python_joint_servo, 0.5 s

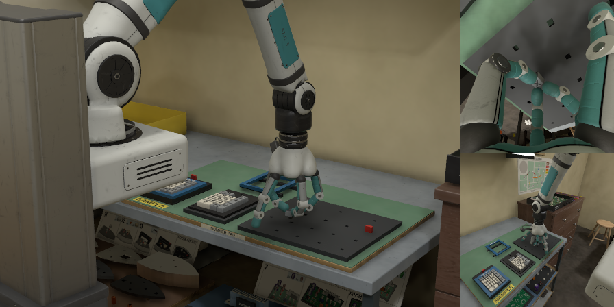R joints 3 42 113 0 25 79, 532 -28 43, 0 0 -100, 13 -99 0, 15, tips 0 -15 133, 95 -31 143, 9 13 133, -9 13 133, -90 -29 145. Torso joints 743. Base. Camera -658 -990 640, 69 66 -29, 69 -72 0
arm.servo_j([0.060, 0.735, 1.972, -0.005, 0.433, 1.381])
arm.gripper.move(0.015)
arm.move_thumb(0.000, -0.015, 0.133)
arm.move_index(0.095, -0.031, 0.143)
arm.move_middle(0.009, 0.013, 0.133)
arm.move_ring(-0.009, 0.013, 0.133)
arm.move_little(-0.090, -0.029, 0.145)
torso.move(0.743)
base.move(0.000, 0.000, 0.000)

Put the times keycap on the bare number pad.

arm.servo_j([-0.135, 0.701, 1.954, -0.006, 0.486, 0.736])
arm.gripper.move(0.000)
arm.move_thumb(0.000, -0.010, 0.129)
arm.move_index(0.090, -0.029, 0.145)
arm.move_middle(0.006, 0.008, 0.129)
arm.move_ring(-0.006, 0.009, 0.129)
arm.move_little(-0.089, -0.029, 0.145)
